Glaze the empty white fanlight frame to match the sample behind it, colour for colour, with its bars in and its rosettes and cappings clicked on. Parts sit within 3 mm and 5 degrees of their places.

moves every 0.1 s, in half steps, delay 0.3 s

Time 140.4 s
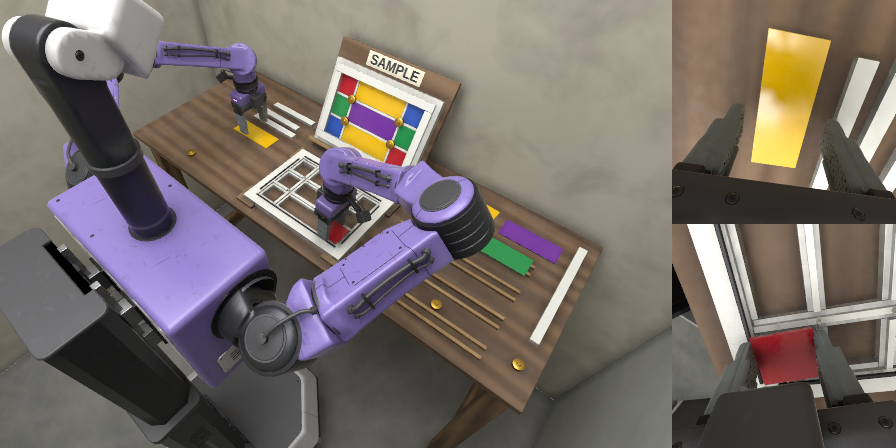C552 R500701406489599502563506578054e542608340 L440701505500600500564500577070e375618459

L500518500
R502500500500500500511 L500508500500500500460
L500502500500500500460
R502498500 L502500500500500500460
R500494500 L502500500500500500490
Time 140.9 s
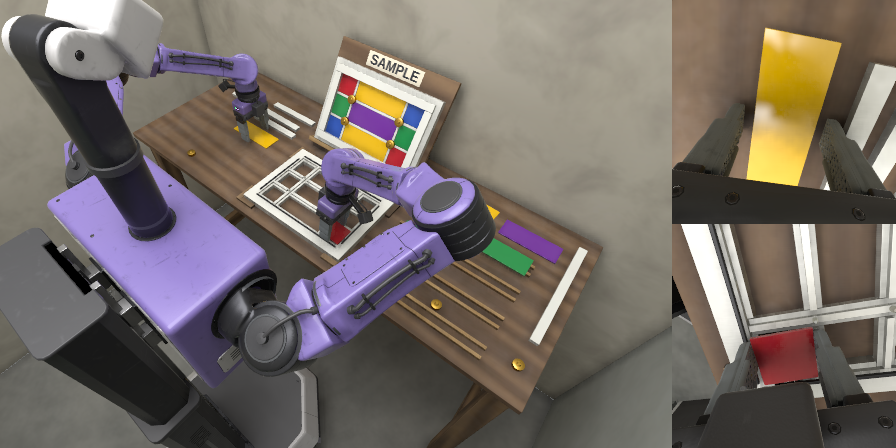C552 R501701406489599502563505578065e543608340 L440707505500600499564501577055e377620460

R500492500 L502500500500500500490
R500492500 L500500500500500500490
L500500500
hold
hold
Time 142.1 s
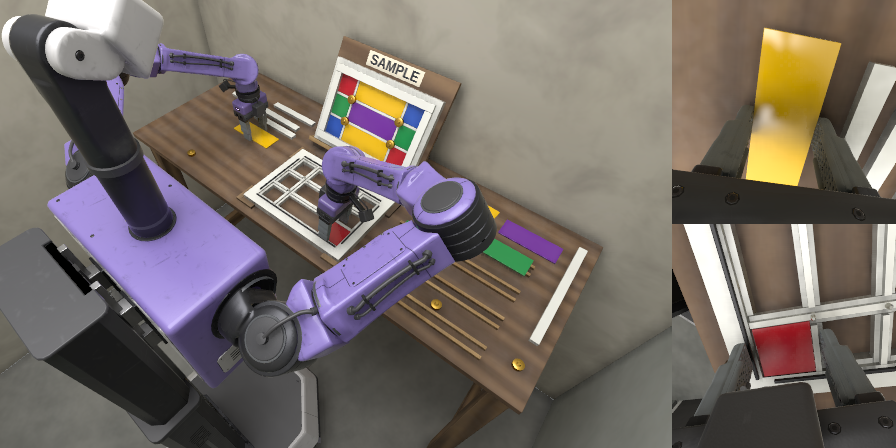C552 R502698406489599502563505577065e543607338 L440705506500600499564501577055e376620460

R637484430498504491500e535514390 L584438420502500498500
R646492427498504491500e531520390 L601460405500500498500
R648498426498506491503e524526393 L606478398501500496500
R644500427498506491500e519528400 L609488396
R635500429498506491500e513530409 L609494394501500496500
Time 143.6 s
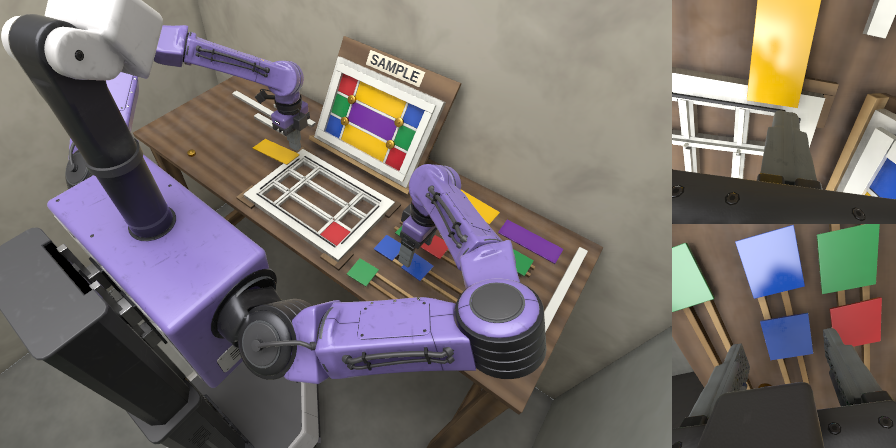C552 R548692383499600500568500574071e551612303 L474692473504600501564497577000e395607457

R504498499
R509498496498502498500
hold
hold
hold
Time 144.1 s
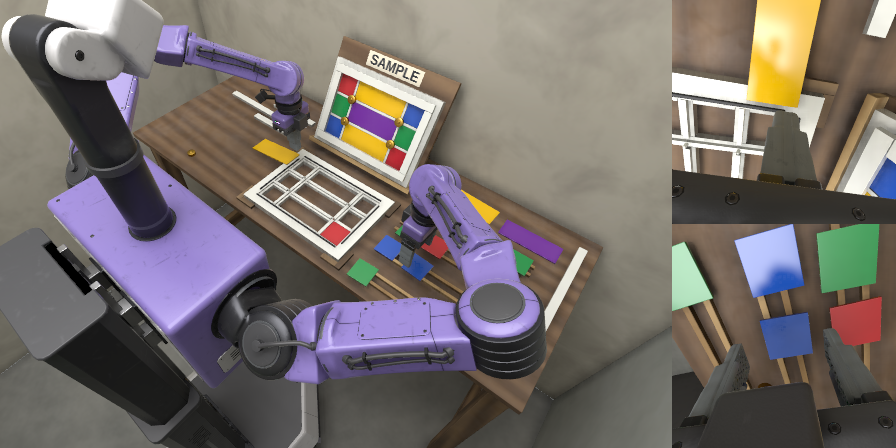C552 R549692383499600500568500574071e551612303 L474692473504600501564497577000e395607457

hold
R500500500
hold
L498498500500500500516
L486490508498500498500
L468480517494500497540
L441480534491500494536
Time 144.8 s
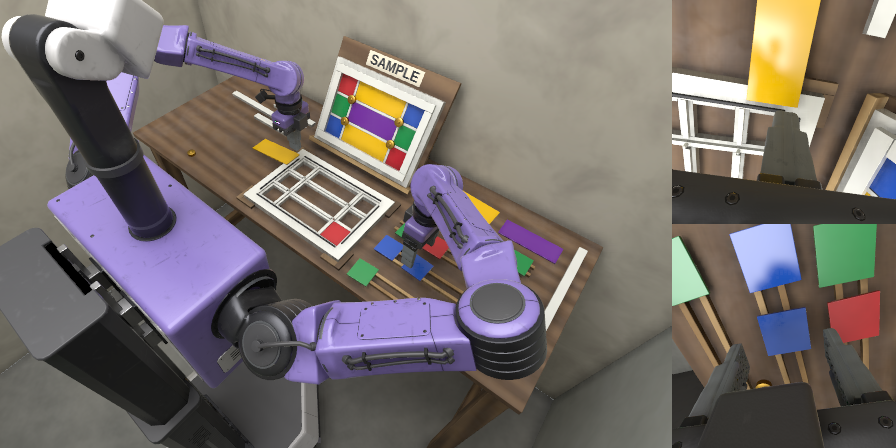C552 R550692382500600500568500573071e551612303 L475692473504600501564497577000e395607457

L418486546487500492529
L413494551486500489500
L423498545487500492500
L447500531491500494500
L470500517
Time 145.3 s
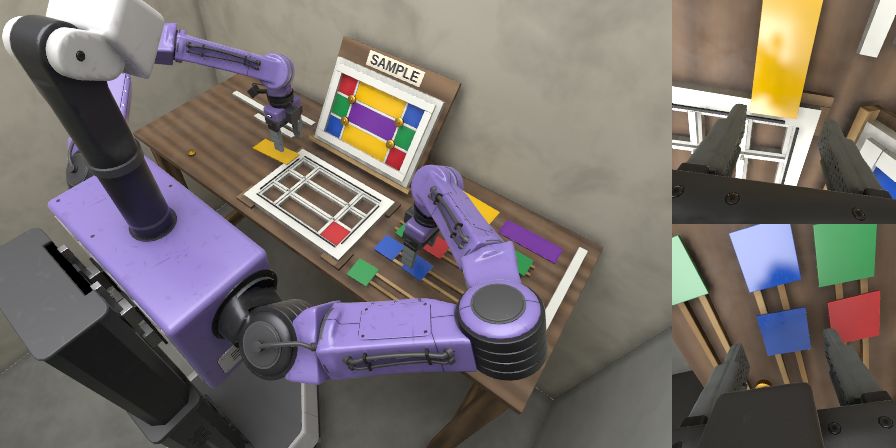C552 R550692382500600500568500573071e551612302 L465689478508600496563498577072e384609457

hold
hold
hold
hold
hold
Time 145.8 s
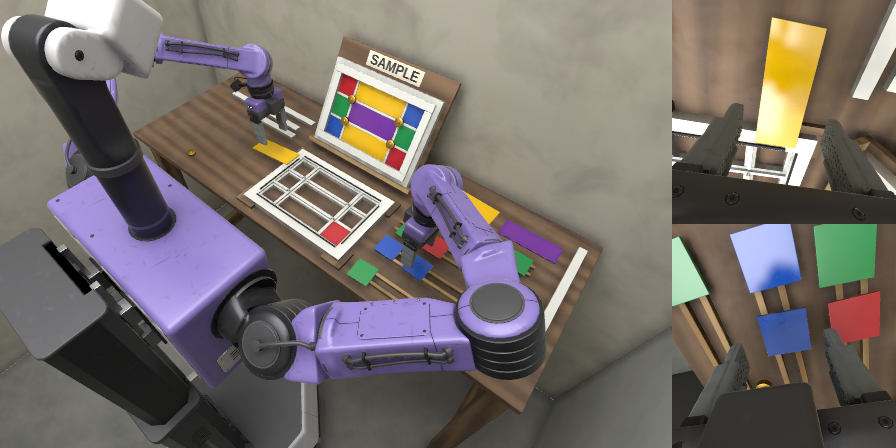C552 R550692382500600500568500573071e551612302 L458689482510599492563500577072e377612458

L500522500e501514506
L500544500
L498562500498500500500
L498566502498500500497
L498560500
L500550500
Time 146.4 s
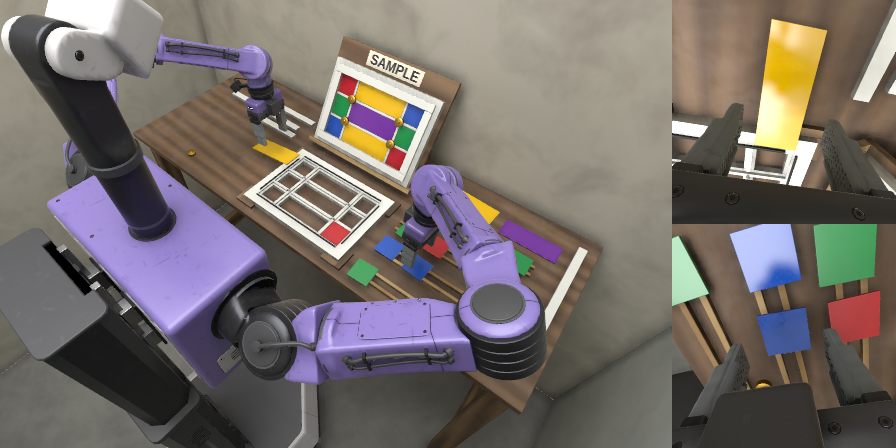C552 R550692382500600500568500573071e551612302 L458692482510599492564500577072e378614459

L500538498
L500528500
L500518500500500500500
L500510500500500500460
L500504500500500500460
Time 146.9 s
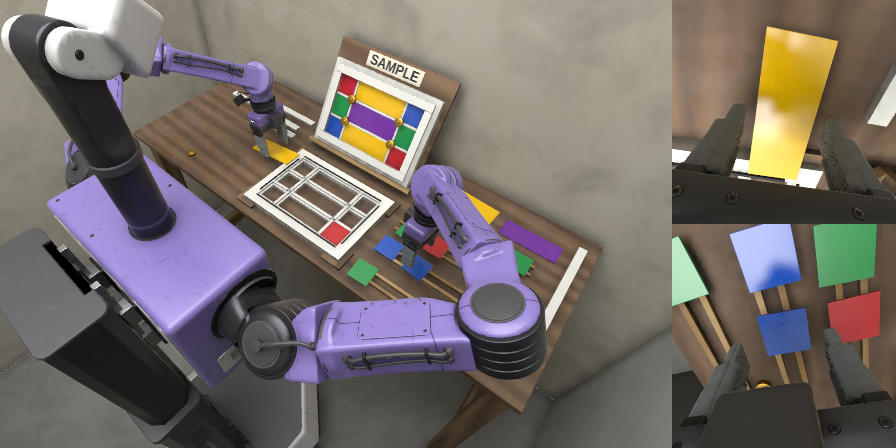C552 R550692382500600500568500573071e551612303 L458703482510599491563501577069e379617460

L502500500500500500460
L502500500500500500490
L502500502500500500490
L500500502500500500490
hold
L500500500
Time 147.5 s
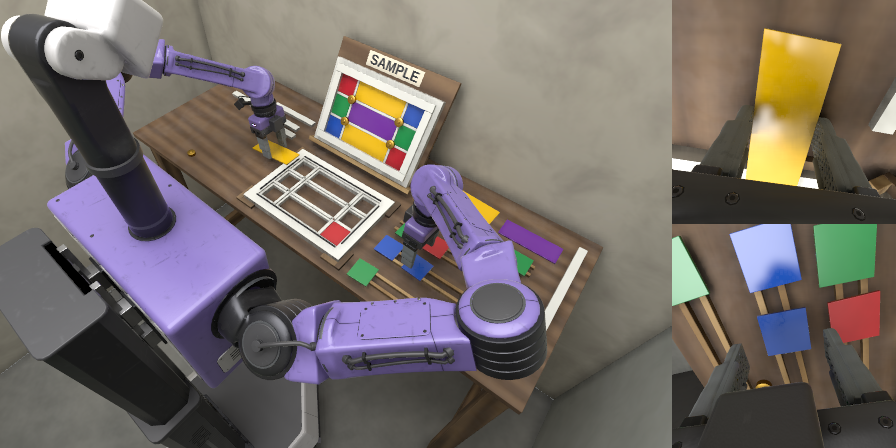C552 R550692382500600500568500573071e551612303 L458704483510599491564501577055e380617460

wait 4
L500482500
L503462496
L524442480502500500500e505476493
L548432458504500501500e526466491
L579440433506500503500e555460490
L601456417508500503500
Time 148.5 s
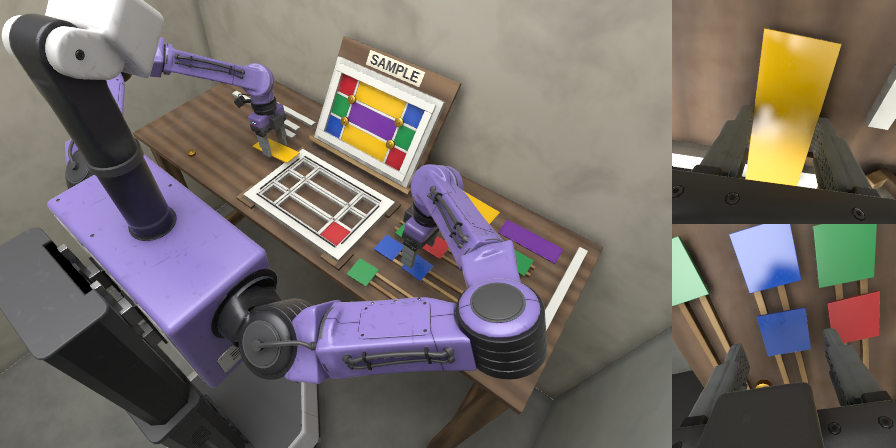C552 R550692383500600500568500573071e551612303 L459699482510599491563500577055e379616460

L616472403508500503500
L621486398508500501500
L621496396508500501500e621470474
L621502396508500499500e624480468
L618512400508500501500e625490464
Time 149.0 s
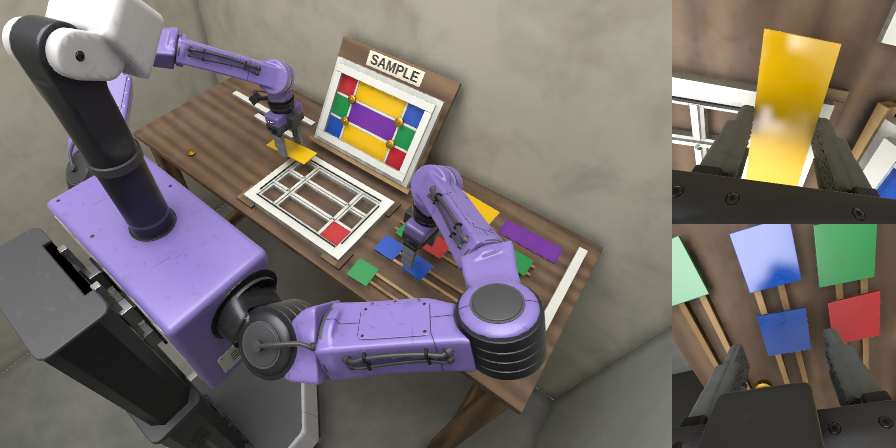C552 R550692382500600500568500573071e551612302 L478692466508600496563498577055e394608457

L613522405508500499500e621500461
L592534423e602510466
L567540443506500499500e578516474
L539534467
hold
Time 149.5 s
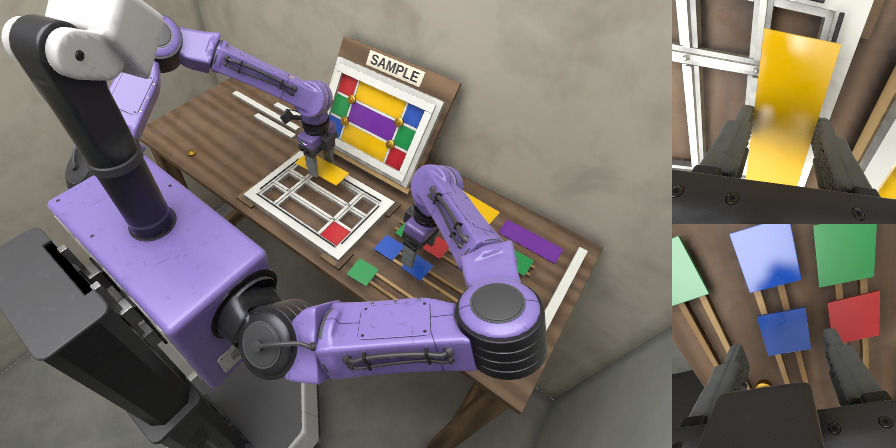C552 R550692382500600500568500573071e551612303 L497695450507600501563495577055e416606451

hold
hold
hold
R500518500 L500508500
R500536500 L500514502498500502500
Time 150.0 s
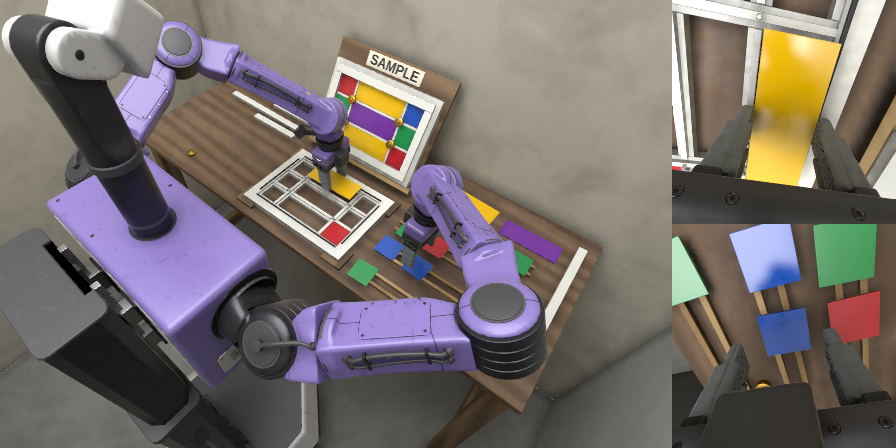C552 R550692383500600500568500573071e551612303 L502699446507600502563494577055e422608449

R500552500502498500500 L500518502
R500556500502498500497 L500514502
R500550500 L496510499
R500542500 L490504498
R500532500 L488502498
R498524500
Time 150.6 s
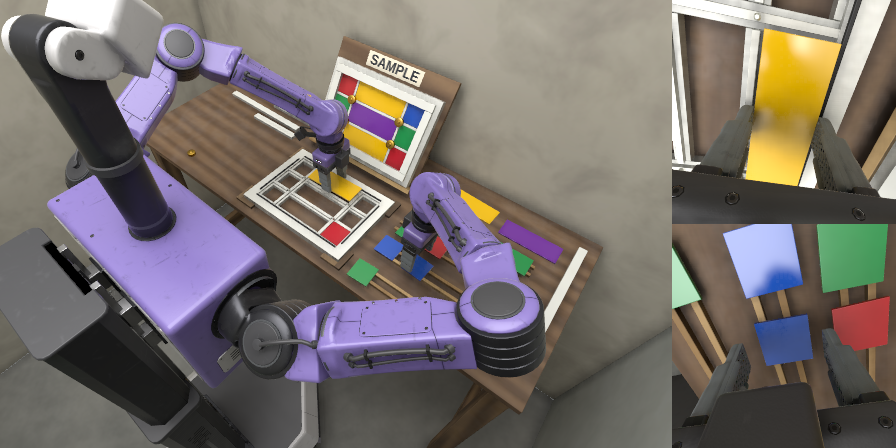C552 R550699383500600500568500573068e552615304 L502701447506600501563495577055e423609449

hold
R500506500500500500460 L498500500500500500511
R498502498500500500460
R498500498500500500460 L500496500
R498500498500500500490 L500494500
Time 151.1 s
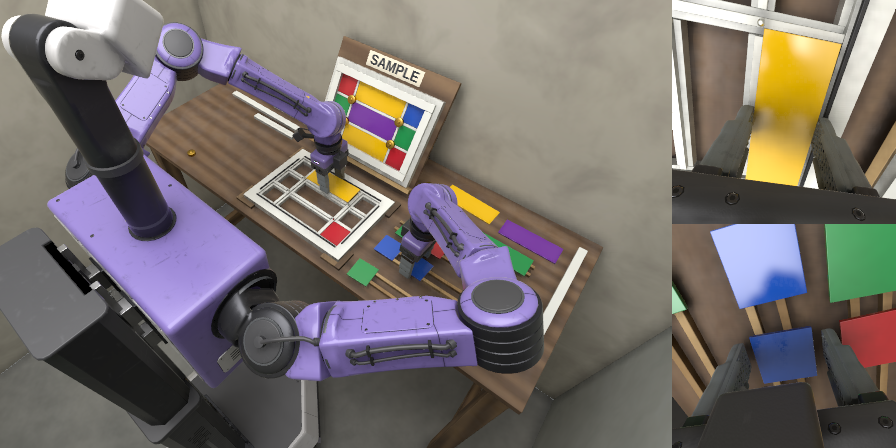C552 R550704383500600501568500574068e552616305 L501702446507600501564495577055e422609450

R498500500500500500490 L500492500
R500500500500500500490
hold
hold
hold
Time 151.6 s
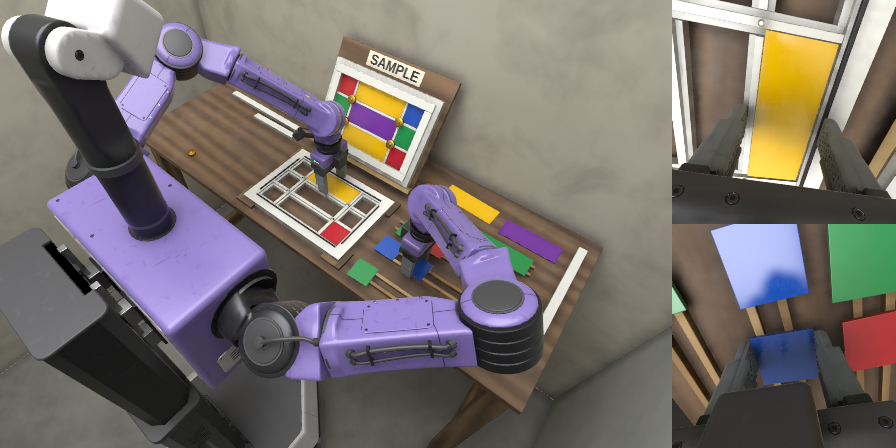C552 R550704382500600500568500574054e552616305 L501701446507600501564495577066e422608449

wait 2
R500482500e499502492 L495476503
R496464501 L482456507500500500497
R477444514500500502500 L448446519
R452434528 L409452530500500502500
R422438549500498502500 L376468542e381474527
